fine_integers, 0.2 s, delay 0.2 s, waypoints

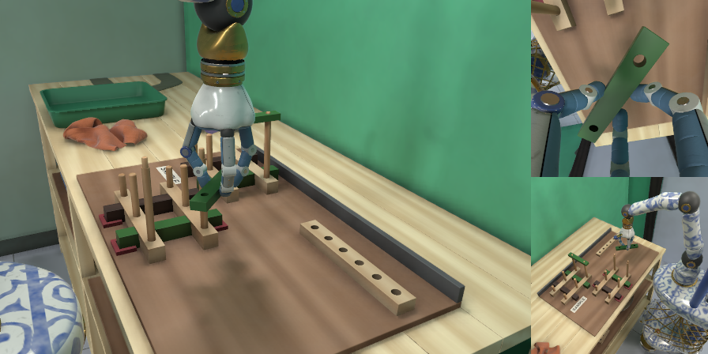R 450 61 178, -1 1 -100, 72 -69 -2, 28, tips 0 -25 147, 17 11 146, -17 11 146. Base. Camera 195 -541 472, 44 81 -40, 88 -47 2
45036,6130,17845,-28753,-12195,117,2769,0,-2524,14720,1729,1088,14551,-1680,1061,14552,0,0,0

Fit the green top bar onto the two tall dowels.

43705,10185,20185,-30067,-7811,88,1323,0,-1298,14271,1618,301,14351,-1479,168,14351,18,6,5
